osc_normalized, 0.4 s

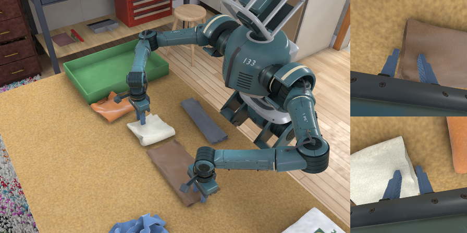R 474 -162 15, -1 5 -100, 0 -100 -5, 30. L 464 280 15, -1 -6 -100, 0 -100 6, 38. Base. Camera 871 787 999, -37 -62 -69, -86 51 1

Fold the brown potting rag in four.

[0.000, -0.001, -0.012, -0.011, -0.001, -0.002, 0.51, 0.000, 0.000, -0.011, 0.016, -0.003, 0.000, 0.37, 0.000, 0.000, 0.000]
